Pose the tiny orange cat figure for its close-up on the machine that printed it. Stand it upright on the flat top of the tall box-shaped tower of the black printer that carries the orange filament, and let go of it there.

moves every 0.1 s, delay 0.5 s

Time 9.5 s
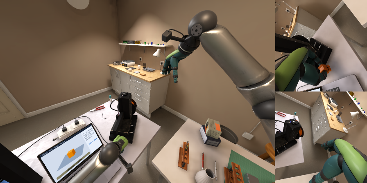C529 R542536359500600500482500598096t515488623i521606624m504606625r487607622l472604602e603540301 L475642331471594519448501415006t515468624i515438625m507456565r490459558l479460553e414632257

L499453527
L499454532500500499500
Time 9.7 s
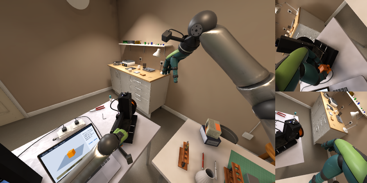C529 R542536359501600500482500598096t515488623i521606624m504606625r487607622l472604602e603540301 L475630334471594518448500415006t515468624i515438625m507456564r490459557l479459552e416629265

L499458535
L499462539500500500500e502460531
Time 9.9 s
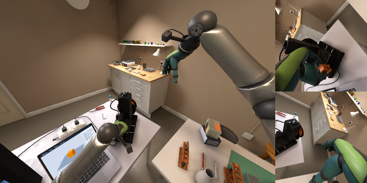C529 R542536359501600500482500598096t515488623i521606624m504606625r487607622l472604602e603540301 L475619338471594518448500415006t515468624i515438625m507455563r490459557l478459551e420625274

L499468543e496458528
L497473548
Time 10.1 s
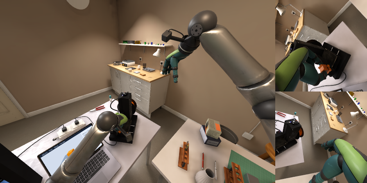C529 R542536359501600500482500598096t515488623i521606624m504606625r487607622l472604602e603540301 L475611342470594518448500415006t515468624i515438625m507455563r490458556l478459551e423619282

L498481550e502465518
L498488553501501500500e501465516
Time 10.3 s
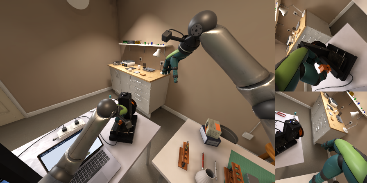C529 R542536359501600500482500598096t515488623i521606624m504606625r487607622l472604602e603540301 L475600348471594518448500415006t515468624i515438625m507455563r490457556l478459551e426613290

L497494555e502465514
L498497556e507465513
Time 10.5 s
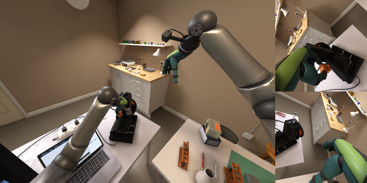C529 R542536359501600500482500598096t515488623i521606624m504606625r487607622l472604602e603540301 L474590358471594518448500415006t515468624i515438625m507455563r490457556l478459551e427604297

L498500556e515467512
L498503555
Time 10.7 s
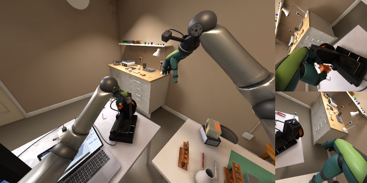C529 R542536359501600500482500598096t515488623i521606624m504606625r487607622l472604602e603540301 L474583369471594517448499414006t515468624i515438625m507455563r490457556l478459551e428595302

L498506552
L499508543501501500500
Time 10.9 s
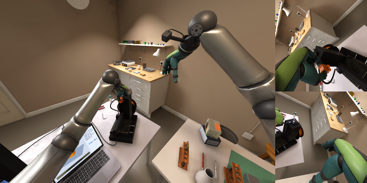C529 R542536359501600500482500598096t515488623i521606624m504606625r487607622l472604602e603540301 L473580380471594517448499415006t515468624i515438625m507455563r490457556l478459551e428587306

L499509533
L499508522
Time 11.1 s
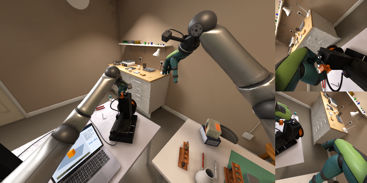C529 R542536359501600500482500598096t515488623i521606624m504606625r487607622l472604602e603540301 L473579392471594517448499415006t515468624i515438625m507455563r490457556l478459551e430579309

L499506513
L500504506
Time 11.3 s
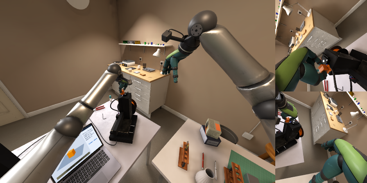C529 R542536359501600500482500598096t515488623i521606624m504606625r487607622l472604602e603540301 L472579404471594517448499415006t515468624i515438625m507455563r490457556l478459551e435572312

hold
hold
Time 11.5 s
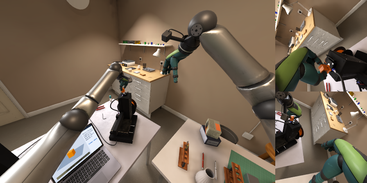C529 R542536359501600500482500598096t515488623i521606624m504606625r487607622l472604602e603540301 L471580414471594517448499415006t515468624i515438625m507455563r490457556l478459551e442564313

L499501501
hold
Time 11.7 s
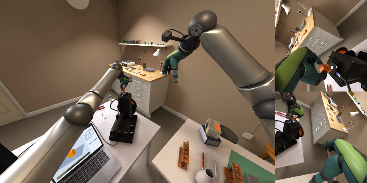C529 R542536359501600500482500598096t515488623i521606624m504606625r487607622l472604602e603540301 L471582419471594517447499415006t515468624i515438625m507455563r490457556l478459551e447559314

hold
L500501499
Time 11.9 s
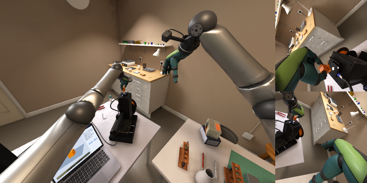C529 R542536359501600500482500598096t515488623i521606624m504606625r487607622l472604602e603540301 L471582420471594518447500415006t515468624i515438625m507455563r490457556l478459551e449557314

L500503498
L499505498
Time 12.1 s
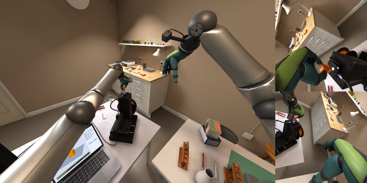C529 R542536359500600500482500598096t515488623i521606624m504606625r487607622l472604602e603540301 L471583420471594518447500415006t515468624i515438625m507455563r490457556l478459551e449557314

L499505499
L500505499
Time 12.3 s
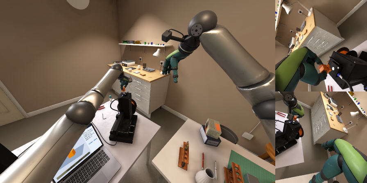C529 R542536359500600500482500598096t515488623i521606624m504606625r487607622l472604602e603540301 L471583420471594518447500415006t515468624i515438625m507455563r490457556l478459551e449557314

L501505499
L500505499
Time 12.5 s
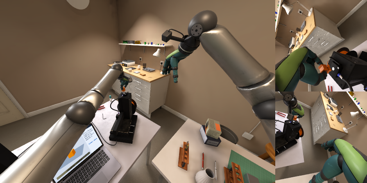C529 R542536359500600500482500598096t515488623i521606624m504606625r487607622l472604602e603540301 L471583420471594518447500415006t515468624i515438625m507455563r490457556l478459551e449558314

L500505499
L500504500
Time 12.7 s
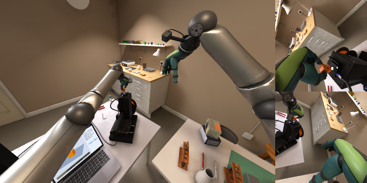C529 R542536359500600500482500598096t515488623i521606624m504606625r487607622l472604602e603540301 L471584420471594518447500415006t515468624i515438625m507455563r490457556l478459551e448559314

L500504500
L500504500
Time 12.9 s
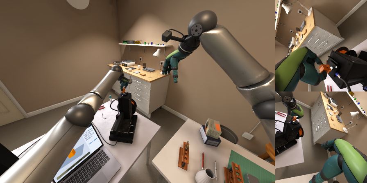C529 R542536359500600500482500598096t515488623i521606624m504606625r487607622l472604602e603540301 L471585420471594518447500415006t515468624i515438625m507455563r490457556l478459551e447560314

L500505500
L500504500
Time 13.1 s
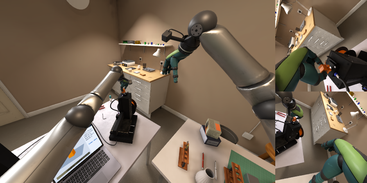C529 R542536359500600500482500598096t515488623i521606624m504606625r487607622l472604602e603540301 L471586419471594518447500415006t515468624i515438625m507455563r490457556l478459551e447562314

L500500500
hold
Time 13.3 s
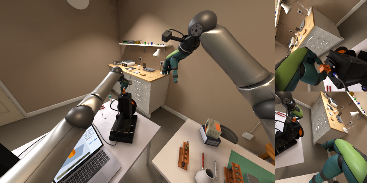C529 R542536359500600500482500598096t515488623i521606624m504606625r487607622l472604602e603540301 L471587419471594518447500415006t515468624i515438625m507455563r490457556l478459551e446562314

hold
hold
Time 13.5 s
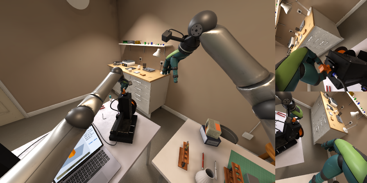C529 R542536359500600500482500598096t515488623i521606624m504606625r487607622l472604602e603540301 L471588419471594518447500415006t515468624i515438625m507455563r490457556l478459551e446563314

hold
hold
